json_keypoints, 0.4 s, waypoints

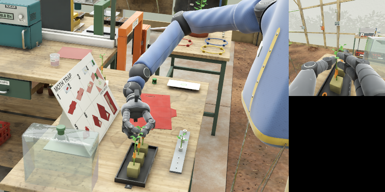R 543 20 136, -18 97 -17, 98 17 -6, 0, tips 0 -13 176, 15 9 178, -15 11 178. Base. Camera 507 1308 879, 2 -91 -42, -100 -5 7
{"arm": {"points": [565.2, -96.4, 156.6, 533.4, 18.0, 136.5, 553.1, 21.5, 135.3], "thumb": [0.0, -12.5, 176.3], "index": [15.2, 8.6, 178.3], "middle": [-15.2, 10.7, 177.7]}, "base": [0.0, 0.0, 0.000]}

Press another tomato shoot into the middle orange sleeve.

{"arm": {"points": [564.8, -96.8, 152.5, 533.2, 17.6, 132.0, 552.9, 21.0, 130.8], "thumb": [0.0, -9.0, 175.0], "index": [15.2, 5.4, 177.0], "middle": [-15.2, 8.4, 176.8]}}
